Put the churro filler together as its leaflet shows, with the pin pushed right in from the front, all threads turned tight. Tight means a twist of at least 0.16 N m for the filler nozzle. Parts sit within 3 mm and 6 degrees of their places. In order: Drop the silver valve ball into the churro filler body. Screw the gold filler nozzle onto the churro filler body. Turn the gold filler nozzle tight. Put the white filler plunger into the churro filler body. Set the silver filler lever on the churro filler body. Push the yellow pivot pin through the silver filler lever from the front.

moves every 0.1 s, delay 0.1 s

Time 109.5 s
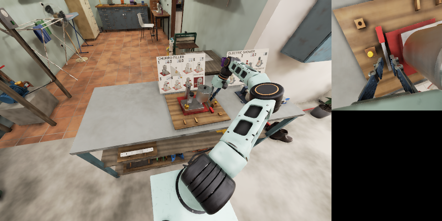C549 R584648408481598494404480482024e590570325

R496514500
R498509500
R499504499
R500501500500501500500
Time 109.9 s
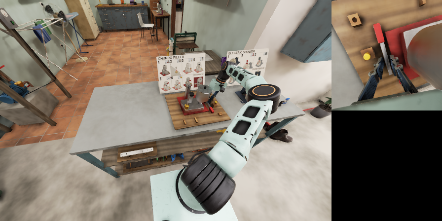C549 R583654408480598494404480482024e591572325

R500500500
R500500500500500500476
hold
hold
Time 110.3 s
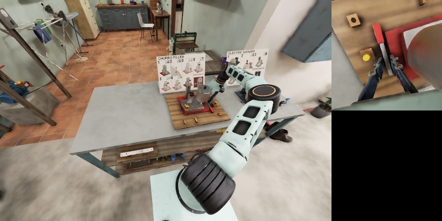C549 R583655408480598494404480483020e591572325

hold
hold
hold
hold
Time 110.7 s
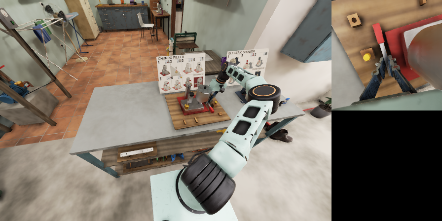C549 R583655408480598494404480483011e591572325

hold
R502492501
R504483501
R507470501
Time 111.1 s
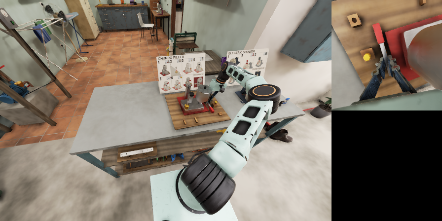C549 R583652408480598495404480483011e590571325

R508460502
R510453503
R510450503500500499500
R507450503500500498500
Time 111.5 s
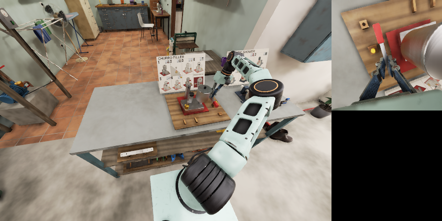C549 R587635409481598495404480483011e587564326

R500453502501499497500
R492456501501499496500
R485460500501500496500
R475463499501500496500
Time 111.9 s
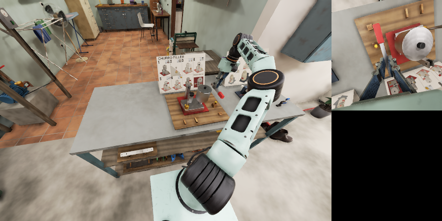C549 R587617410485599496403484482011e583557327

R467466497501499496500
R460471495501499496500
R455477495500499497500
R452485496500499497500
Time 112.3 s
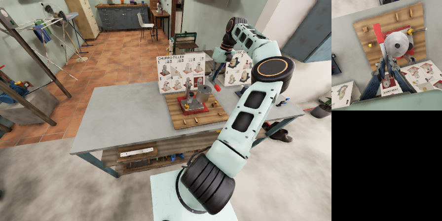C549 R571601409492600498402492481011e577544323

R452492497501499497500
R456501497501499497500
R462510498501500497500
R470520502501500497500
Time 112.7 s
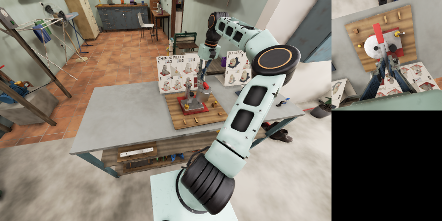C549 R551599407498600499402498479011e572539323

R479527504
R490531505
R499530505500500500500
R502522504
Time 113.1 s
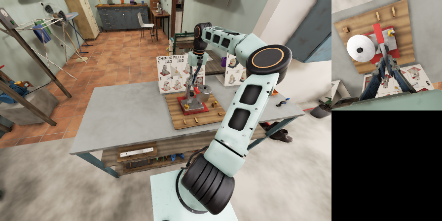C549 R544612409500600500402500479011e572542326

R502513502
R502506500
R501502500
hold
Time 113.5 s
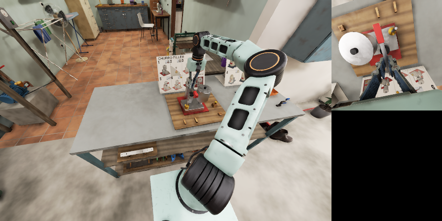C549 R544617410500600500402500479011e573544326

hold
R500499500500500499500
R499500500500500496500
R498502500500500492500
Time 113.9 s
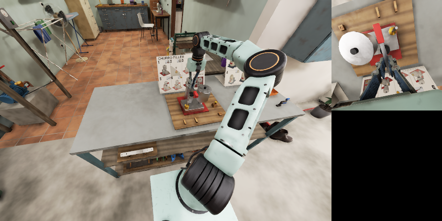C549 R544617410502600500402502479011e572544327

R497503500501500489500e485490503
R498503500502500490500
R499503500502500493500
R500504500
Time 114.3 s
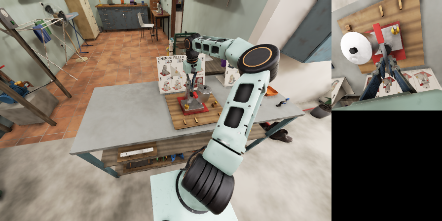C549 R543620410516599502403516480011e567541328

R500502500
R499501499
hold
R498500500
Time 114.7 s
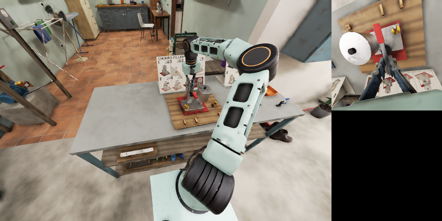C549 R543621410517599503404517480011e567541328

R499501500499499503500
R500502500498499506500
R501504500498500508500
R501505500498500508500
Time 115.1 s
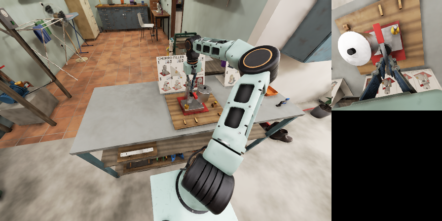C549 R544622410510600501403510480011e569543328

R501504500498500508500
R501504500498500507500
R500504501499500504500
R500504501
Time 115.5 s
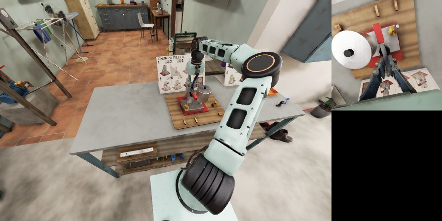C549 R544623410499600499402499480011e573547328

R499504501
R499503501
hold
R500500500
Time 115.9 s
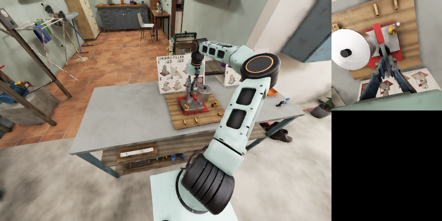C549 R544625410499600499402499480011e573547329

hold
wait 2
R500499500498500500500
R500499500496500500500
hold
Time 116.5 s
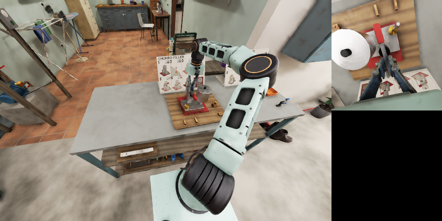C549 R544625411499600496402498480011e572549330

hold
R500501499502500500500
R500502499503500500510
R500501499502500500509
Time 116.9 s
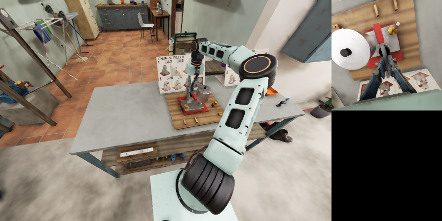C549 R544625410499600498402499480013e573548329

hold
hold
hold
hold
R500493500
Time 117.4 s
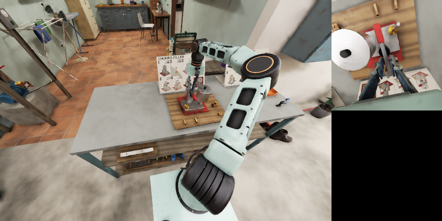C549 R544625410499600499402499480020e573547328

R501485501500501500500
R503480504503510502500
R506481508506521504500
R513484515508530505500
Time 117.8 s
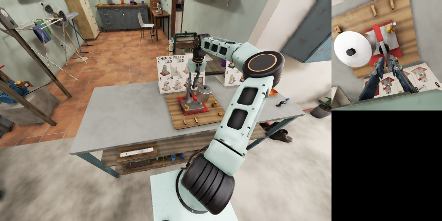C549 R546618412497600503400497495020e574544326

R518488521509535507500
R526493524509538510500
R531498522509539513504
R535504517508539514500
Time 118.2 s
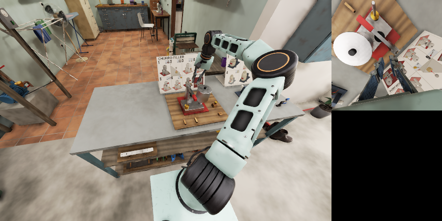C549 R556614422489597520415481548023e578543321

R537508511508539515505
R538512503507539518500
R537514495506538520504
R536516488505537521500
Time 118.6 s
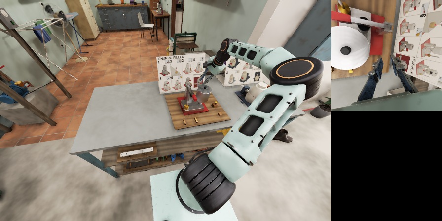C549 R572619424482591538464458583032e589544310

R533517482505535523503e524498461
R531518477504535525500e524501458
R529518474503534526504
R526520471502532528500
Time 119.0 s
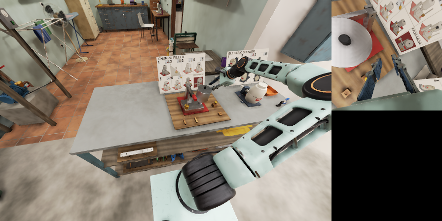C549 R586627414475580555528452583039e600544292

R522520469501530529500
R519520470500529530503
R515519472500527531500
R510517478500522528500
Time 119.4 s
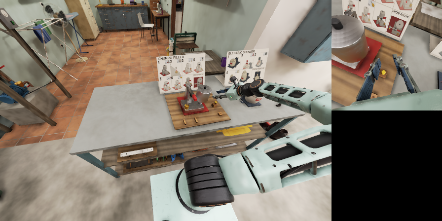C549 R595635401469566568578476558042e609553274

R506514485500516522500
R502510493500511516500
R501506497500507510500
R500503499499503505500
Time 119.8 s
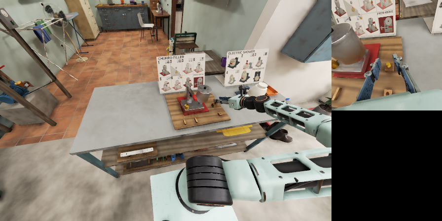C549 R596640397467557575591498542042e613562266

hold
hold
hold
R500504501500500500492
R499509503500500500484
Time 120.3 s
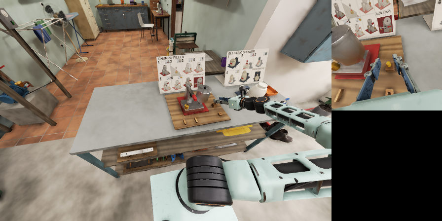C549 R596640397466557575591500541042e613563266

R498513503
R498513503500500499491
R500511502
R500509501500500500500
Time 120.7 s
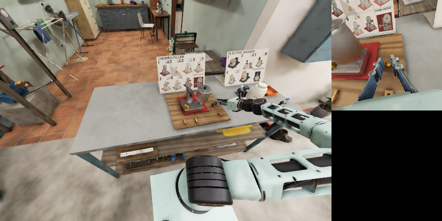C549 R596645399466558575591500541024e614566268

R500505500
hold
hold
R500500499500500500482
